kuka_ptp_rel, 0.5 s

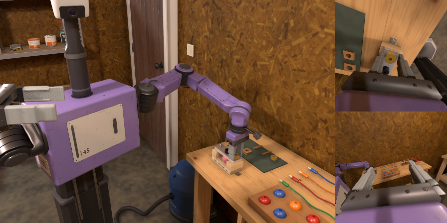R joints 146 97 83 130 127 53 -31, 368 -204 571, 52 85 -7, 86 -52 4, 94. L joints 73 108 92 114 63 89 -29, 336 522 88, 0 0 -100, -16 -99 0, 37. Torso joints 812. Base. Camera 841 -365 757, -66 63 -42, 70 72 -2

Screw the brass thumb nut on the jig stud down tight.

R: PTP_REL {A1 -0.11, A2 0.35, A3 -0.14, A4 0.32, A5 0.00, A6 -0.11, A7 -0.18}
L: PTP_REL {A1 5.65, A2 0.32, A3 -4.88, A4 0.00, A5 -1.75, A6 1.15, A7 55.81}
SET_torso({t1 2.2})
